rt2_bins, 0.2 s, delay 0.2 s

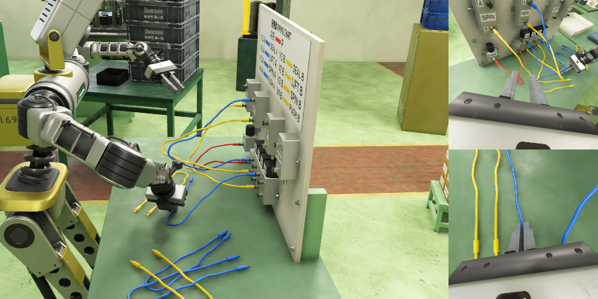R 369 -67 17, 18 54 -82, 95 -31 0, 4. L 386 334 281, 62 -59 -52, -69 -72 0, 26. Base. Camera 383 -1331 758, 10 91 -39, 99 -10 3

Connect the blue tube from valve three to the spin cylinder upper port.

0 128 105 129 128 128 131 255 149 101 132 135 138 151 196 128 128 128
